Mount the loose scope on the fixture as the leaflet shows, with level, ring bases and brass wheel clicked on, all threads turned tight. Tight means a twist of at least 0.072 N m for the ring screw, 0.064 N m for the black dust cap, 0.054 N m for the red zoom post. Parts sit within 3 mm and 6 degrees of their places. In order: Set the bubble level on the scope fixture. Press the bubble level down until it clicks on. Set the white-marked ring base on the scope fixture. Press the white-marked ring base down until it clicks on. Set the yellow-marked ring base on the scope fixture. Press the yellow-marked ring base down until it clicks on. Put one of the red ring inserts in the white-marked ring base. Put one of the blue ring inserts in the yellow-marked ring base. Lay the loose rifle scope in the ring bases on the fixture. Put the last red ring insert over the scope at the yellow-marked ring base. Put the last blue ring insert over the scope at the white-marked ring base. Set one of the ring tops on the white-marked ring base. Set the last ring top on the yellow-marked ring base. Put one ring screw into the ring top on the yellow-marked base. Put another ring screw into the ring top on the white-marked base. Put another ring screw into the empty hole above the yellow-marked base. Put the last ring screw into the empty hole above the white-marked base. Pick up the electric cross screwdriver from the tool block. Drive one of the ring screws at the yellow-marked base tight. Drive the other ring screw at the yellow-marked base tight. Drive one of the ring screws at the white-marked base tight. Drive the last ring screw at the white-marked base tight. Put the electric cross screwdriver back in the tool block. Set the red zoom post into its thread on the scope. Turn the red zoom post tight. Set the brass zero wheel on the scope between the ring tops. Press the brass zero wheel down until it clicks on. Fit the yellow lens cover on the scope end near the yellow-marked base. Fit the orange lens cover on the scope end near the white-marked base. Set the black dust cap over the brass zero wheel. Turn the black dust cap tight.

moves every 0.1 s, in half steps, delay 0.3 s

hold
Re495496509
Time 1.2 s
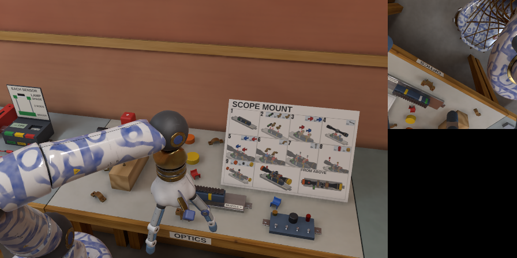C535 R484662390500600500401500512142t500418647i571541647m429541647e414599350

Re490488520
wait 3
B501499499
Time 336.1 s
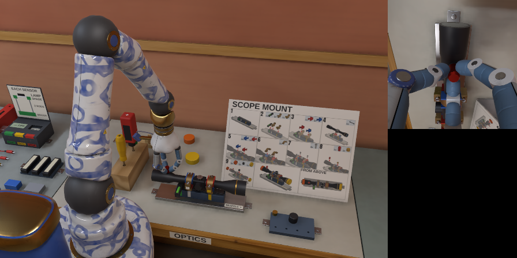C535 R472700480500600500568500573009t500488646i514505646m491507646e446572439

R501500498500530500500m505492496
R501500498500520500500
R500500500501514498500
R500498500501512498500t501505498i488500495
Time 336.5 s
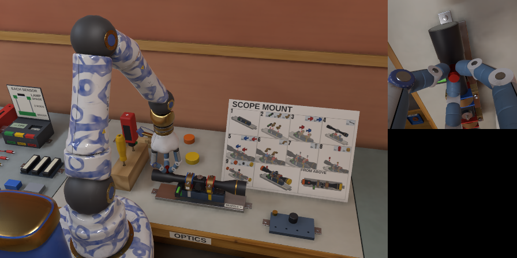C535 R472700480500600500584500554009t500488646i514505646m491507646e444572439

R500498500500512500500t501506498i486500495m507494496
R500500500500514500500t501507497i485499494m508493495
R500500500500514500500t501507497m509492495
R500500500500500500500m509492494
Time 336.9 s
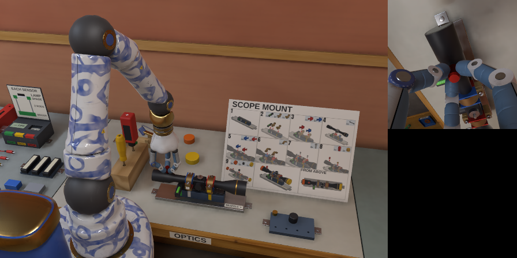C535 R472700480501600500591499542009t500488646i514506646m490505646e444572439

Rt501507497i485500494
Rt501507497
hold
hold
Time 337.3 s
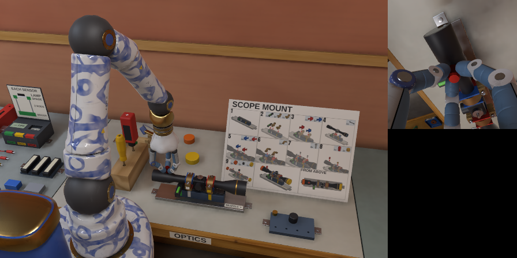C535 R472700480501600500592499538009t500489646i513506647m490506646e443572440

R500498500500506500500
R500498500500512500500
R500500500500510500500
hold
hold
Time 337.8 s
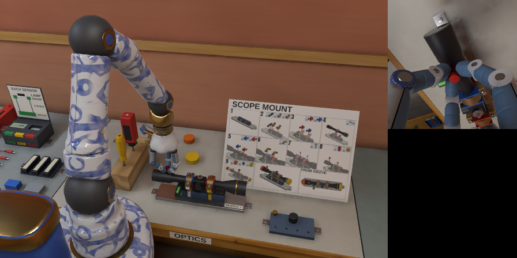C535 R471700480501600500593499536009t500489646i513506647m490506646e443572440

R501498498500508500500
R500498500500514500500
R500500500
hold
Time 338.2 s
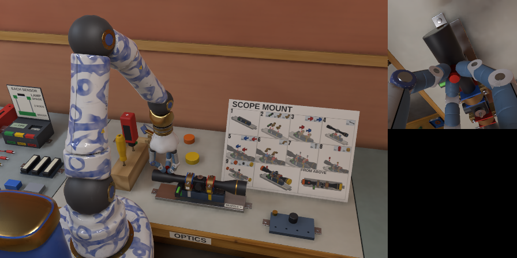C535 R471700480501600500594499533009t500489646i513506647m490506646e443572440

hold
Rt501504497i488500495m507493495
Rt500502499i496500498m503498498
Rt500499500i501500500m499500500
Rt500499500i501501500m499501500
Rt500498500i501501500m498501500
Rt500498500i502502500m498501500
Rt500495500i504503500m496502500
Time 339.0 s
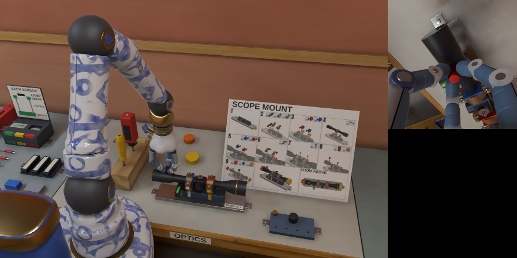C535 R471700480501600500596499528012t500488646i515506647m488507647e443572440

Rt500495500i503503500m496502500
Ri501502500
Rt500498501
hold
hold
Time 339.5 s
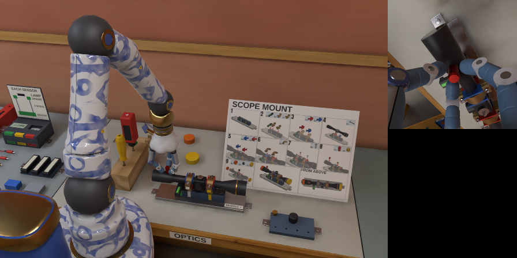C535 R471700480501600500596499528021t500482646i518509647m485509646e443572440

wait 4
R500484500t500496500i502502500m496502500
R501470498500502500500
R504460498
R512460496500504500500
R543466487500508500500
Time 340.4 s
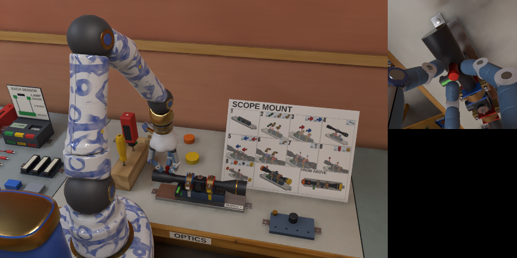C535 R472698480501600500596499528025t500479647i518511647m482511646e443572439

R579476474500514500500
R606488464499518502500
R620496461500520500500
R623500460498522499500
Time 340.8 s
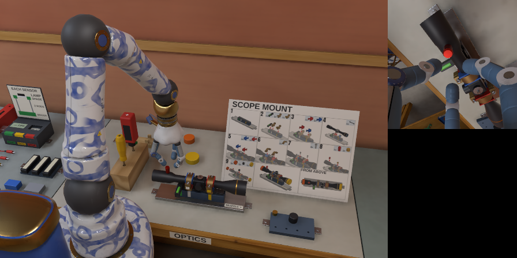C535 R478690478501600500597499523030t500477647i519512647m480512646e442570433

R624500458498526499500
R626500459500526500500
R624500458501526498500
R624500458501528498500
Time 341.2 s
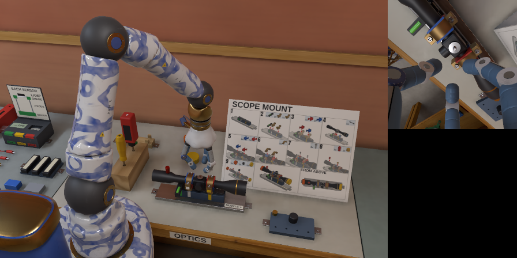C535 R499689471500600500600500510030t500477647i519512647m480512646e450572436

R623500460501528498500
R623504460500526500500
R618512460498524499500
R604540465499524497500
